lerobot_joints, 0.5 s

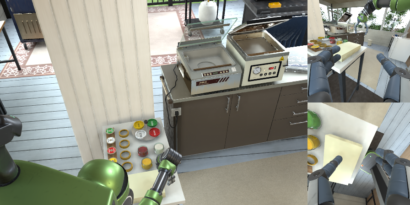R joints 19 14 86 34 -80 119, 566 -328 1030, 2 -1 -100, -75 -66 0, 80, tips 0 -49 146, 12 48 147, -12 48 147. L joints -14 -31 88 101 -74 -34, 273 -9 1019, 71 -70 1, -70 -71 0, 87, tips 0 53 145, 12 -52 146, -12 -52 146. Torso joints 831. Base. Camera -400 -444 2336, 77 12 -63, 11 -99 -5
{"right_j1.pos": 18.9, "right_j2.pos": 14.4, "right_j3.pos": 85.8, "right_j4.pos": 34.0, "right_j5.pos": -79.6, "right_j6.pos": 119.4, "right_grip.pos": 64, "right_thumb_x.pos": 0.0, "right_thumb_y.pos": -49.3, "right_thumb_z.pos": 145.9, "right_index_x.pos": 11.5, "right_index_y.pos": 48.3, "right_index_z.pos": 146.6, "right_middle_x.pos": -11.5, "right_middle_y.pos": 48.3, "right_middle_z.pos": 146.6, "left_j1.pos": -14.0, "left_j2.pos": -31.3, "left_j3.pos": 88.1, "left_j4.pos": 101.0, "left_j5.pos": -74.1, "left_j6.pos": -34.2, "left_grip.pos": 69, "left_thumb_x.pos": 0.0, "left_thumb_y.pos": 52.9, "left_thumb_z.pos": 145.3, "left_index_x.pos": 11.5, "left_index_y.pos": -51.6, "left_index_z.pos": 146.4, "left_middle_x.pos": -11.5, "left_middle_y.pos": -51.6, "left_middle_z.pos": 146.4, "t1.pos": 830.5, "forward.pos": 0.0, "left.pos": 0.0, "turn_left.pos": 0.0}

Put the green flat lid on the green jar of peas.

{"right_j1.pos": 19.0, "right_j2.pos": 14.9, "right_j3.pos": 84.8, "right_j4.pos": 34.1, "right_j5.pos": -79.4, "right_j6.pos": 119.2, "right_grip.pos": 64, "right_thumb_x.pos": 0.0, "right_thumb_y.pos": -49.5, "right_thumb_z.pos": 145.9, "right_index_x.pos": 11.5, "right_index_y.pos": 47.9, "right_index_z.pos": 146.6, "right_middle_x.pos": -11.5, "right_middle_y.pos": 47.9, "right_middle_z.pos": 146.6, "left_j1.pos": -14.3, "left_j2.pos": -30.9, "left_j3.pos": 88.0, "left_j4.pos": 101.0, "left_j5.pos": -73.8, "left_j6.pos": -33.9, "left_grip.pos": 70, "left_thumb_x.pos": 0.0, "left_thumb_y.pos": 53.2, "left_thumb_z.pos": 145.3, "left_index_x.pos": 11.5, "left_index_y.pos": -52.0, "left_index_z.pos": 146.4, "left_middle_x.pos": -11.5, "left_middle_y.pos": -52.0, "left_middle_z.pos": 146.4, "t1.pos": 830.5, "forward.pos": -18.3, "left.pos": -136.4, "turn_left.pos": 10.6}
